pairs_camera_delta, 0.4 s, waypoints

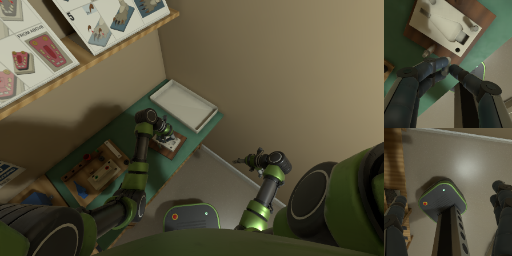R 304 217 874, 3 45 89, 89 39 -24, 126, tips 0 -75 146, 12 74 147, -12 74 147. L -147 65 897, -8 46 88, 99 11 3, 1, tips 0 10 145, 12 -8 146, -12 -9 146. Base. Camera 970, 0 -51 -86

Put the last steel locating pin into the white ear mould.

R: position x=+1 y=+1 z=-1 rotation rx=+0.1 ry=+0.0 rz=+0.0 | L: position x=+22 y=+28 z=+52 rotation rx=-3.3 ry=+0.8 rz=+1.7 grip=-1 thumb thumb_x=+0 thumb_y=-3 thumb_z=-1 index index_x=+0 index_y=+2 index_z=-1 middle middle_x=+0 middle_y=+2 middle_z=-1 | base forward=+0 left=+0 turn_left=+0.0
